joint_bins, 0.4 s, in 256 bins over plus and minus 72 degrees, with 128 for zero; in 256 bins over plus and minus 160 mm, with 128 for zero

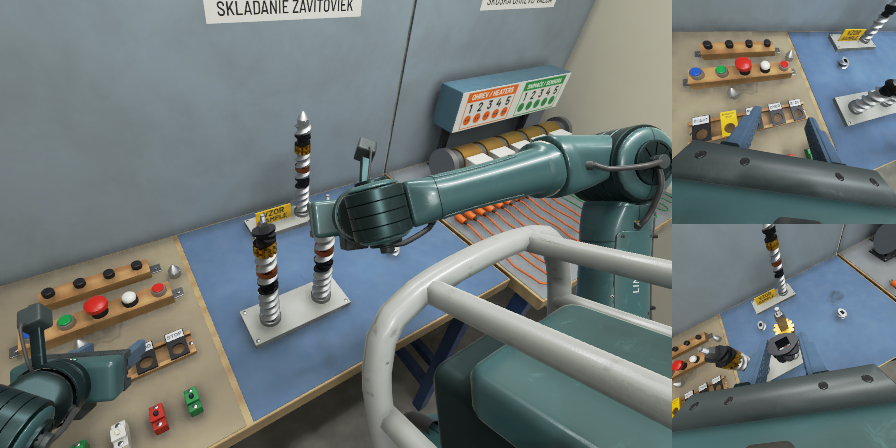R joints 147 19 -106 109 -86 87 98, 444 -64 282, 73 -20 -65, -26 -97 1, 39. L joints 135 88 -118 130 -97 56 24, 452 297 143, 70 -28 -66, -37 -93 1, 62. Torso joints 209. Base. Camera 61 175 651, 65 -41 -64, -48 -87 7

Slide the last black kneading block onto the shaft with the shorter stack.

128 128 128 122 128 129 122 66 128 128 128 128 128 128 128 143 128 128 128 128
